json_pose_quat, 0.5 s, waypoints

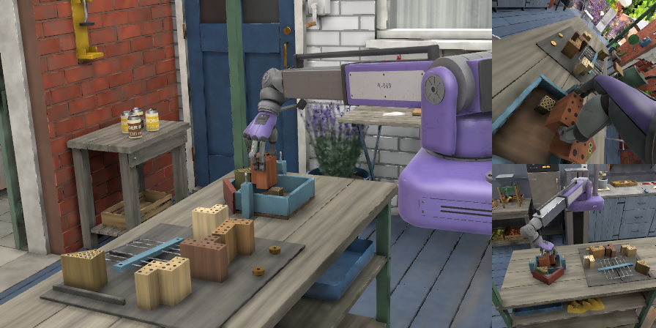R 639 -354 131, 3 -3 -100, 8 100 -3, 62, tips 15 9 122, 24 86 123, 7 85 123, -8 29 64, -17 31 57. Base. Camera -125 1373 674, 41 -87 -28, -91 -42 -5
{"arm": {"position": [0.639, -0.354, 0.131], "rotation": [0.014, 0.039, 0.999, -0.016], "gripper": 0.062, "thumb": [0.015, 0.009, 0.122], "index": [0.024, 0.086, 0.123], "middle": [0.007, 0.085, 0.123], "ring": [-0.008, 0.029, 0.064], "little": [-0.017, 0.031, 0.057]}, "base": [0.000, 0.000, 0.000]}

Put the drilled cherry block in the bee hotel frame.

{"arm": {"position": [0.638, -0.354, 0.125], "rotation": [0.014, 0.039, 0.999, -0.017], "gripper": 0.047, "thumb": [0.017, 0.036, 0.117], "index": [0.024, 0.073, 0.123], "middle": [0.006, 0.070, 0.121], "ring": [-0.008, 0.029, 0.063], "little": [-0.016, 0.030, 0.058]}}
